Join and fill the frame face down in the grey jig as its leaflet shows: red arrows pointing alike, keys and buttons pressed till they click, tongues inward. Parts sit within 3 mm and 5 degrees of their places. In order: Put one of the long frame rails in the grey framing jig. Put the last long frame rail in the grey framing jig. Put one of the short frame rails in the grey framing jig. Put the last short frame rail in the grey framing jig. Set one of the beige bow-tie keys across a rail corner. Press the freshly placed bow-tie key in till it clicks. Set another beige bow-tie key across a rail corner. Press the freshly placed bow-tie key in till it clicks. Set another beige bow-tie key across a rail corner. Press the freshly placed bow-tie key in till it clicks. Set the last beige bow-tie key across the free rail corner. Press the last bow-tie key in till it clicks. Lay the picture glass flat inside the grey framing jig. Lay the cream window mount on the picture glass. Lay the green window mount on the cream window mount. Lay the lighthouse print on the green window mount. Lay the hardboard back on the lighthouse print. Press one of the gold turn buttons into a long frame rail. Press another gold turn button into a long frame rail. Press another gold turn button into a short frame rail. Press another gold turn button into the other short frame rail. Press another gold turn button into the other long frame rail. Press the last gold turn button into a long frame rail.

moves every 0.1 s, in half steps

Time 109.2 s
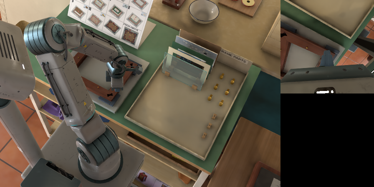C558 R490809446500600500504500400000e442684413

R618500442500520500500e574496534
R620500442500520500500
R620500444498520498500
R620500444498522498500
R620500444500522500500e589514536
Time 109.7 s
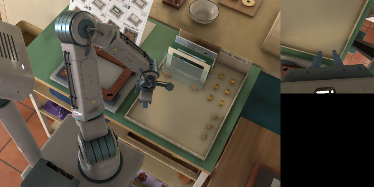C558 R521809431500600500485500401034e463684422

R620500442500522500500e590518534
R620500444500520498500e592522530
R618500444500520498500e595526525
R618500442500520500500e599530521
R618500442500520500500
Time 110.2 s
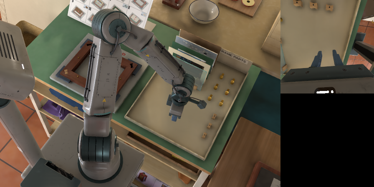C558 R551809416500600500467500405034e488690429

R616500445500520500500
R611502447500520498500
R596506455500518498500e581540503
R573514466500514498500
R544528479
